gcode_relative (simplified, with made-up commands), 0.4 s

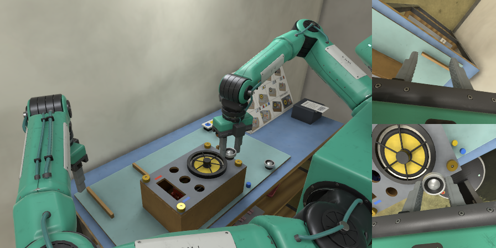R 421 37 204, 0 -1 -100, -35 -94 1, 40. L 602 464 222, 0 -1 -100, 92 40 0, 56. Base. Camera 15 618 716, 62 -59 -51, -69 -72 0

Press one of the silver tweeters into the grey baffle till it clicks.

T1 G91 G1 X3.5 Y89.1 Z-5.1 A0.0 B0.0 C0.0 S30.8
